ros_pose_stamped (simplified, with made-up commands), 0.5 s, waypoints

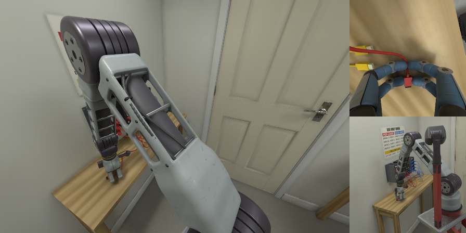R 784 111 819, 9 6 -99, -99 8 -8, 0, tips 18 -8 131, 18 8 130, -18 15 131, -18 -14 131. Base. Camera 276 132 1414, 65 -56 -51, -65 -76 0
pose: {position: {x: 0.7840, y: 0.1106, z: 0.8190}, orientation: {x: -0.678, y: 0.733, z: -0.007, w: 0.051}}
gripper: {position: 0.0000}
thumb: {thumb_x: 0.0185, thumb_y: -0.0077, thumb_z: 0.1311}
index: {index_x: 0.0184, index_y: 0.0078, index_z: 0.1303}
middle: {middle_x: -0.0184, middle_y: 0.0149, middle_z: 0.1306}
ring: {ring_x: -0.0184, ring_y: -0.0144, ring_z: 0.1308}
base: {forward: 0.0000, left: 0.0000, turn_left: 0.000}

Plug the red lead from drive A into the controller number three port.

pose: {position: {x: 0.7841, y: 0.1107, z: 0.8168}, orientation: {x: -0.678, y: 0.733, z: -0.007, w: 0.053}}
gripper: {position: 0.0002}
thumb: {thumb_x: 0.0185, thumb_y: 0.0098, thumb_z: 0.1171}
index: {index_x: 0.0184, index_y: -0.0176, index_z: 0.1102}
middle: {middle_x: -0.0184, middle_y: -0.0126, middle_z: 0.1113}
ring: {ring_x: -0.0184, ring_y: 0.0138, ring_z: 0.1107}
base: {forward: 0.0003, left: 0.0001, turn_left: 0.000}
